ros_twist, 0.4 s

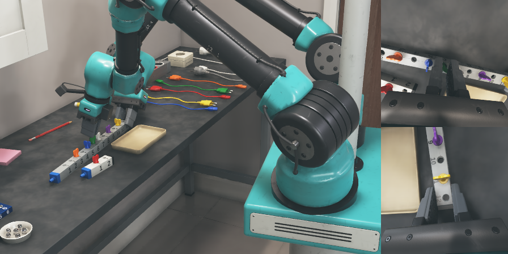R 638 -233 24, 5 62 -78, 100 -9 0, 25. L 662 -62 66, 31 0 -95, -1 -100 0, 11. Camera -85 1251 714, 30 -87 -40, -95 -31 -3

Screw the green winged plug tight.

right_twist: {linear: {x: 0.000, y: 0.000, z: 0.000}, angular: {x: 0.00, y: 0.00, z: 0.00}}
right_gripper: {position: 0.000}
left_twist: {linear: {x: -0.003, y: 0.011, z: 0.000}, angular: {x: -0.01, y: -0.01, z: 1.93}}
left_gripper: {position: 0.011}
